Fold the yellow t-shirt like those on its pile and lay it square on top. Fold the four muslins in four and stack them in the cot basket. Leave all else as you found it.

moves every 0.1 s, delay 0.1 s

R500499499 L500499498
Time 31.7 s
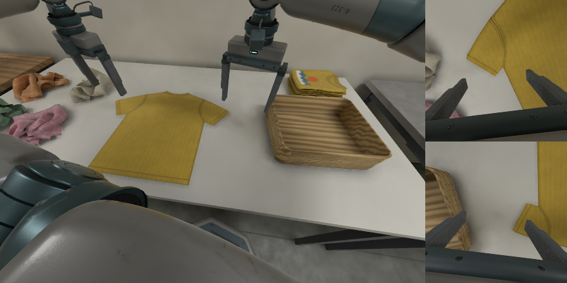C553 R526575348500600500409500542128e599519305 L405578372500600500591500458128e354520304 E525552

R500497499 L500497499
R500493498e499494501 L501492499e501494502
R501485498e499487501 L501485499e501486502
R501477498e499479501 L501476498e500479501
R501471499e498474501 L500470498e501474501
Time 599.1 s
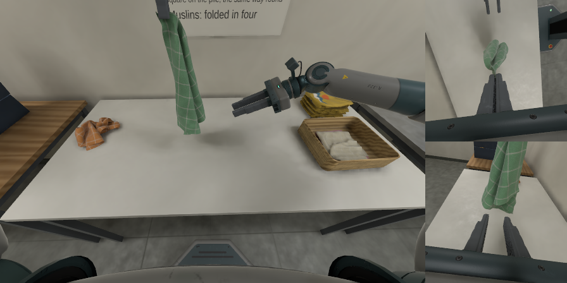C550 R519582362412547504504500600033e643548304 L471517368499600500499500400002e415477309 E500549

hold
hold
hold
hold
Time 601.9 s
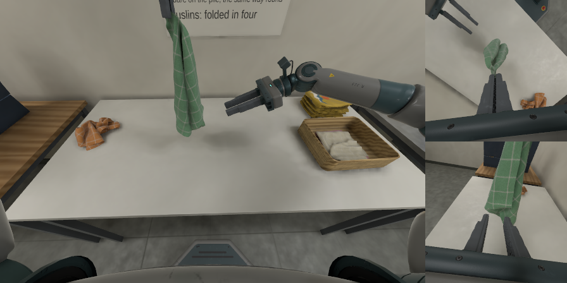C550 R512581362409541494494501600033e638552310 L473517370500600500435500424002e416481314 E500549

R491498498500497502500 L501499500500523500500
R491497498500497502500 L501499501500524500500
R490497498500497502500 L501499502500524500500e505506506
R490497499500497502500 L501500502500523500500
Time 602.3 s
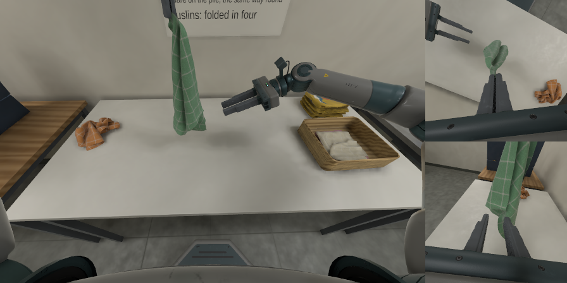C550 R509580362408538491490500600033e636554312 L474517371500600500416500445002e418481314 E500549

R490497498500496502500 L501499501500523500500e506501502
R491497498500496502500 L502499500500523500500e506499500
R491497498500497502500 L501499501500523499500
R491497498500497502500 L501499501500523499500
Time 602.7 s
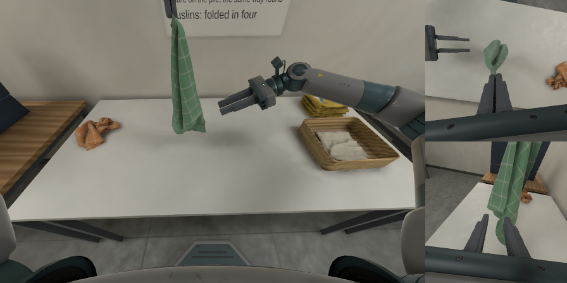C550 R506580361408536487486500599033e633556314 L475517372499600500404499471002e419481315 E500549

R491497498500497502500 L501499502500523500500e506505505
R491497498500497502500 L501499502500523500500
R492497498500497502500 L501500501500522500500
R493498498500497502500 L502500500500520500500
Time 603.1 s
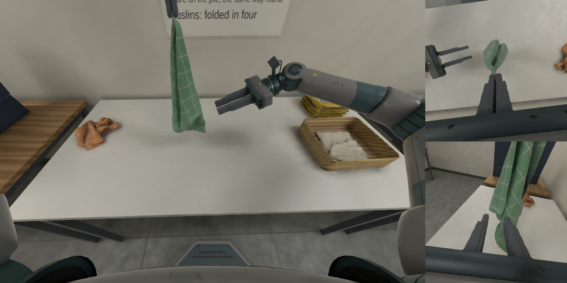C550 R503579361407534484482500598033e631558316 L475517373500600500400500498002e420482316 E500549

R493498498500497502500 L501499500501517500500
R493498499500498502500 L501499500500515500500
R494498499 L500499500500512500500
R496498499500499501500 L500499500500510500500
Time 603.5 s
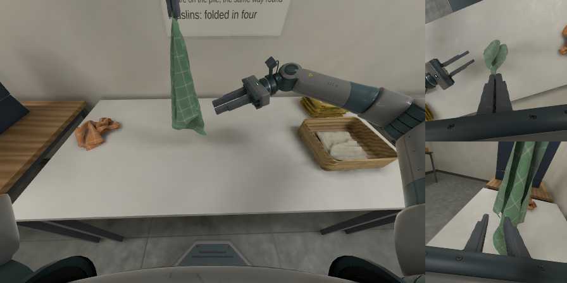C550 R501578361407532481479500598033e628560318 L476517373500600500402500518002e421484317 E500549

R497498498 L499499500500507500500e504501501
L500499499500505500500
R498499498
hold
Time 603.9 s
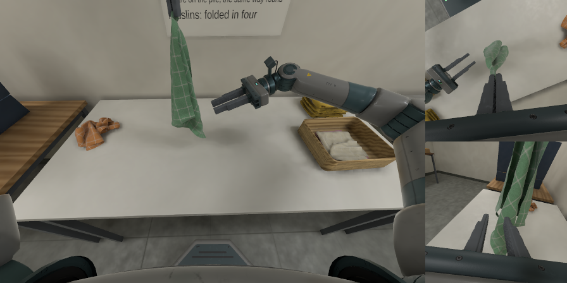C550 R500578361407531480479500598033e628560319 L476517374500600500403500526002e422484317 E500549

hold
hold
hold
R499499499
R498499499
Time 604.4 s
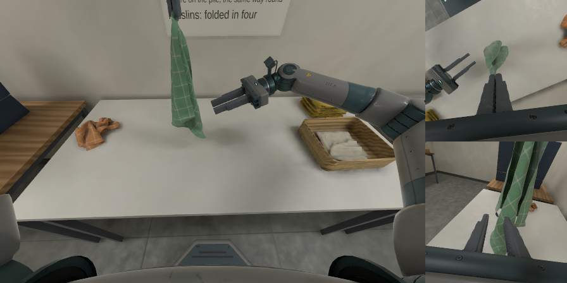C550 R500578361407531480479500598033e627560319 L476517374499600500404500527002e422484317 E500549

hold
hold
hold
hold
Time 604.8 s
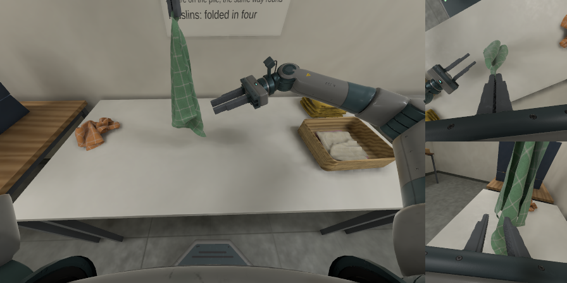C550 R500578361407531480479500598033e627560319 L476517374499600500404499527002e422484317 E500549

hold
hold
hold
hold
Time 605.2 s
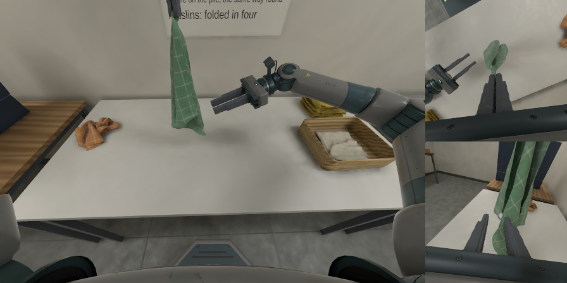C550 R500578361407531480479500598033e627560319 L476517374499600500404499527002e422484317 E500549

hold
R499497499
R497493499
R495488498
R492483498
R489481497
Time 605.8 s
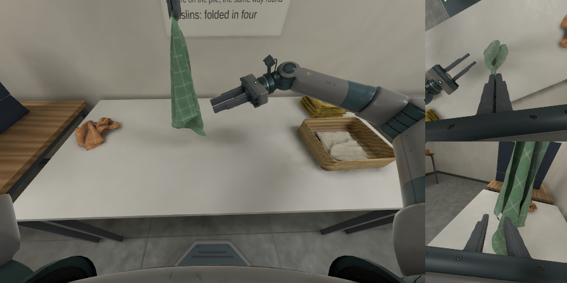C550 R499576361407531480479500598033e627559319 L476517374499600500404499527002e422484317 E500549

R486481497
R484485497
R482487497
R480491496
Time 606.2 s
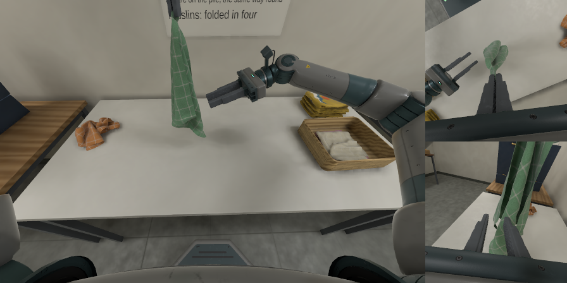C550 R496571360407531480479500598033e625556321 L476517374499600500404499527002e422484317 E500549

R478493495
R478497495
R479499495
R481502494
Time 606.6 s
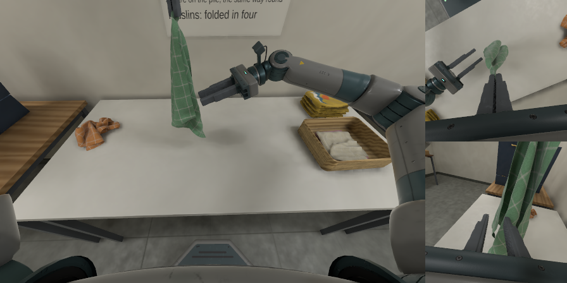C550 R488568359407531480479500598033e621554324 L476517374499600500404499527002e422484317 E500549

R483503495e489501507
R486504495e489500507
R489504496e492501505
R493503497e495502503
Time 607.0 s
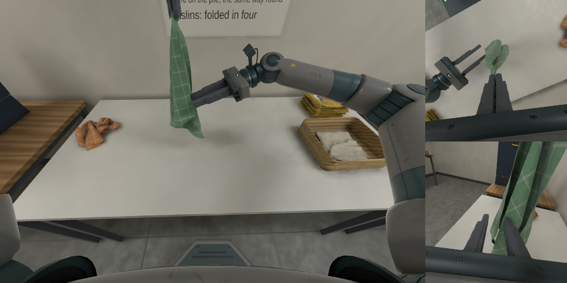C550 R482570358407531480478500598033e617554327 L476518374499600500404499527002e422484317 E500549

R495502498e495503503
Re497501502
hold
hold
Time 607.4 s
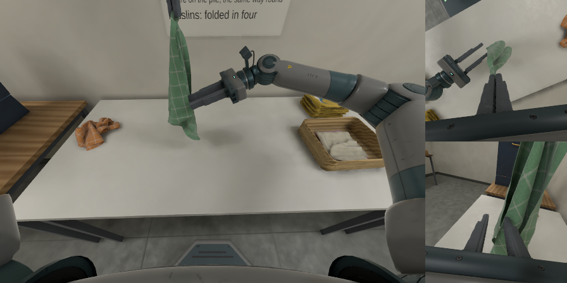C550 R480571357407531480479500598033e616554327 L476517374499600500404500527002e422484317 E500549

hold
hold
hold
hold
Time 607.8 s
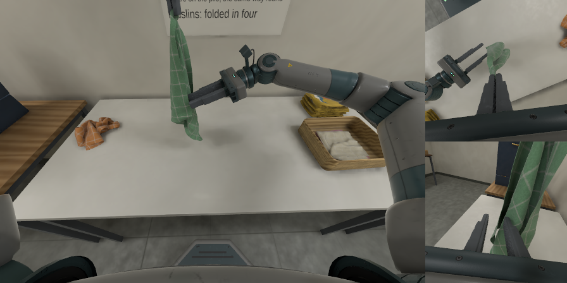C550 R480570357407531480479500598033e616553328 L476517374499600500404500527002e422483317 E500549

hold
hold
hold
hold
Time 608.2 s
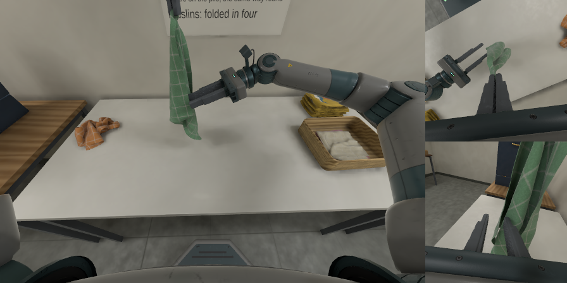C550 R480570357407531480479500598033e616553327 L476517374499600500404500527002e422483317 E500549

hold
hold
hold
hold
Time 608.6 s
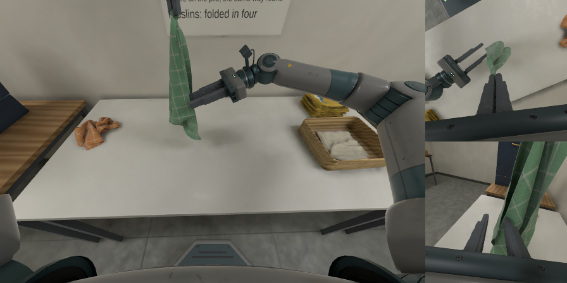C550 R480570357407531480479500598033e616553328 L476517374499600500404500527002e422483317 E500549

hold
hold
hold
hold
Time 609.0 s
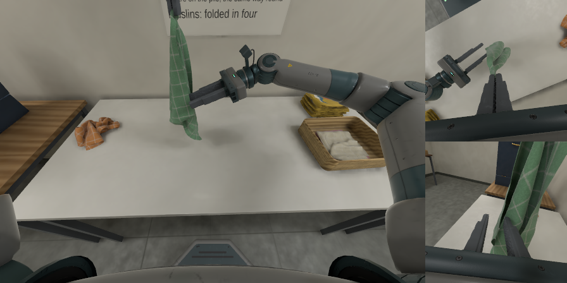C550 R480570357407531480479500598033e616553328 L476517374499600500404500527002e422483317 E500549

hold
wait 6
R500501498
R500503497
R501508495
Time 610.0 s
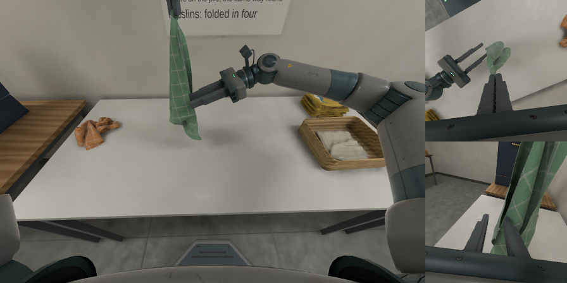C550 R481570357407531480479500598033e616553327 L476517374499600500404500527002e422483317 E500549

R501511494
R500514494
R499515495
R498516496
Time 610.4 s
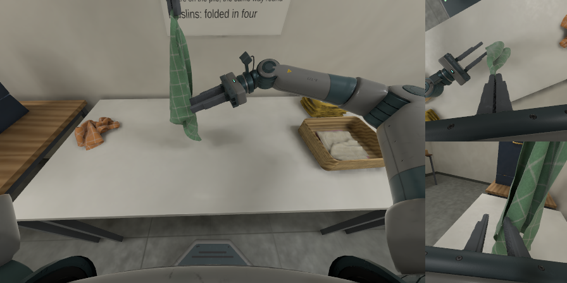C550 R481574356407531480479500598033e617555327 L476517374499600500404500527002e422483317 E500549

R497516497
R497516497
R496515497
R496514497
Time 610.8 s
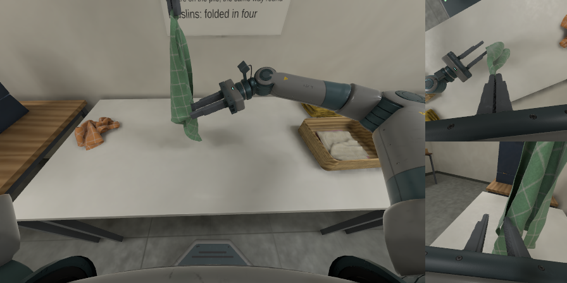C550 R480580355407531480479500598033e617559327 L476517374499600500404500527002e422483317 E500549

R496512497
R497509498
R498506499
R499503499
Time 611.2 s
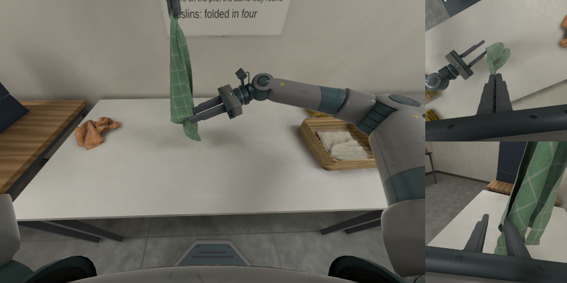C550 R479584355407531480479500598033e616562327 L476517374499600500404500527002e422483317 E500549

hold
hold
hold
hold
hold
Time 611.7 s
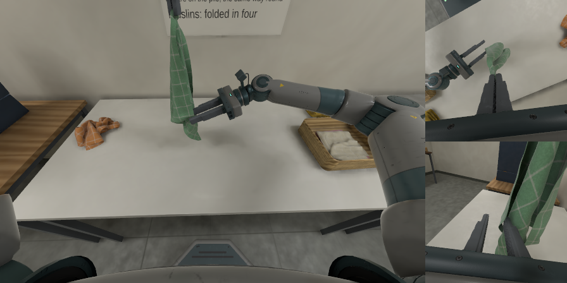C550 R479585355407531480479500598033e616562327 L476517374499600500404500527002e422483317 E500549

hold
R498500499
R497502498500500500497
hold
R497502498500500500493
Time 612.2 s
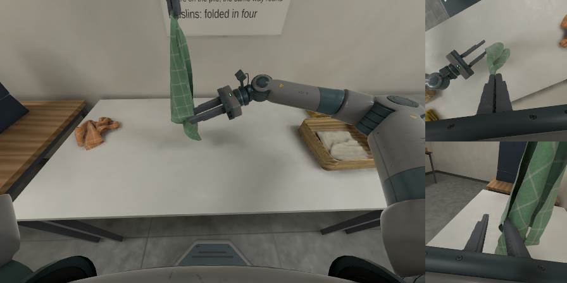C550 R479585355407531480479500598033e616563327 L476517374499600500404500527002e422483317 E500549

R498501500
R498500501500500500492
R499499503
R499499503500500500493
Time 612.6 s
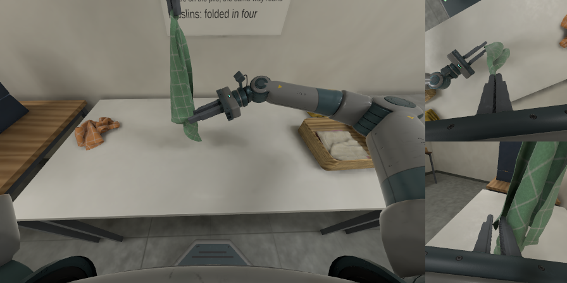C550 R478586355407531480479500598014e615563327 L476517374499600500404500527002e422483317 E500549

R499499503500500500494
R499499503500500500495
R499499502
R499499501
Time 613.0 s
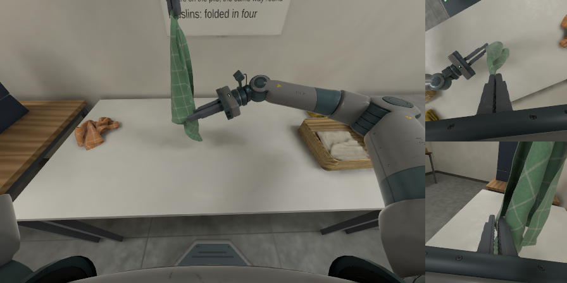C550 R478586356407531480479500598005e614564328 L476517374499600500404500527002e422483317 E500549

hold
R500499499
R505497497500500499500
R511495494501501498500
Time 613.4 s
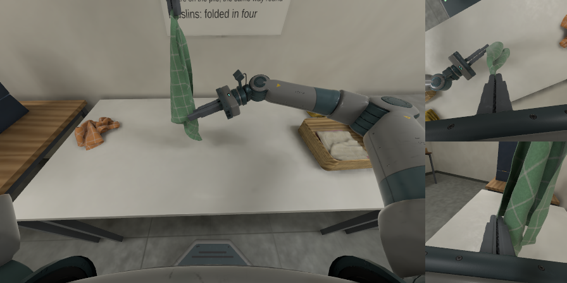C550 R478586357407531480479500598002e614564328 L476517374499600500404500527002e422483317 E500549

R518491491501503496500
R523489488501503495500e523476487
R526488486501503494500 L499499498
R526489486501503494500
